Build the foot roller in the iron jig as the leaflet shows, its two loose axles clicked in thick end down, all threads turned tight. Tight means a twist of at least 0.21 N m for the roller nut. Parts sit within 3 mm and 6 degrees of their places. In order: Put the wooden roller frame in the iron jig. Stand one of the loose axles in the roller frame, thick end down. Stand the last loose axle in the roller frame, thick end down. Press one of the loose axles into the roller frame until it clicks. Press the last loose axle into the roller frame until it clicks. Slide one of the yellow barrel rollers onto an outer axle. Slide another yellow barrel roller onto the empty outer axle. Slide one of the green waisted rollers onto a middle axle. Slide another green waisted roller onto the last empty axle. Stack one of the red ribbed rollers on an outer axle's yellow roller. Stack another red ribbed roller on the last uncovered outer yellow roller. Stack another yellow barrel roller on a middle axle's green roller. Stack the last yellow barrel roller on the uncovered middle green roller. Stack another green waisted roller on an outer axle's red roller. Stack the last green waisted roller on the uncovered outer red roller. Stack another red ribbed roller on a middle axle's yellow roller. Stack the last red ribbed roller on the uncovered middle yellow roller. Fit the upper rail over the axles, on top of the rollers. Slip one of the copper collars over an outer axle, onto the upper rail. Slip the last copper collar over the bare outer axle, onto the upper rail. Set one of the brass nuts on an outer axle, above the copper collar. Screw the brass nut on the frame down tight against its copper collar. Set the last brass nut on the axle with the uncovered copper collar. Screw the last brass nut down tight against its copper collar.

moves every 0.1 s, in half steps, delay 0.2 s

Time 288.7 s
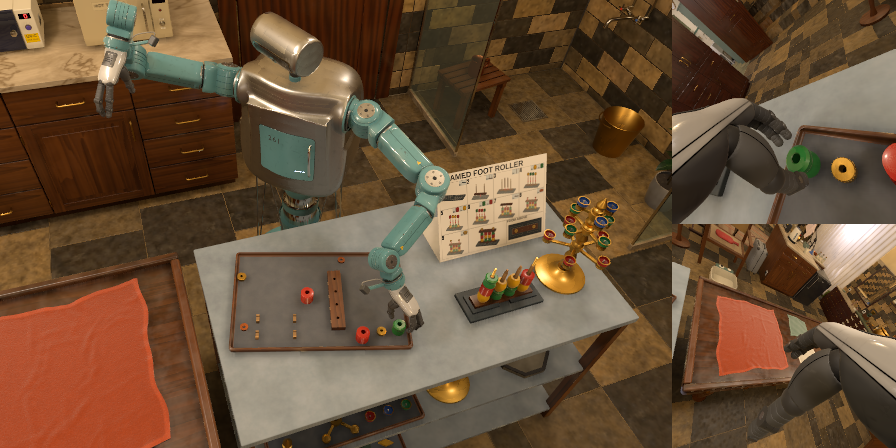C549 R368743560500600500465500406096t515488623i521606624m504606625e359752623 L571858463499600500420499560047t515484624i524423626m506422626e590789537

Lt500496500i500505500m501506500
L498500501t500496500i500505500m501506500
Lt500496500i500505500m500506500
L500500500t500496500i500505500m500506500
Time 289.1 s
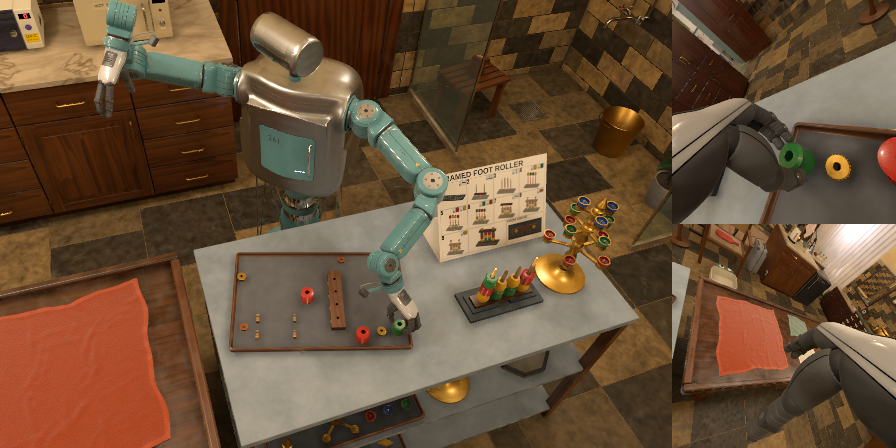C549 R368743561500600500465500406096t515488623i521606624m504606625e359752623 L571860463499600500420499560036t516480625i524429626m507429626e590790537

Lt499500500i500506500m500500499
Lt500495499i500502499m500503498
Lt501487497i499504498m500506497
Lt502480496i499506498m499509498
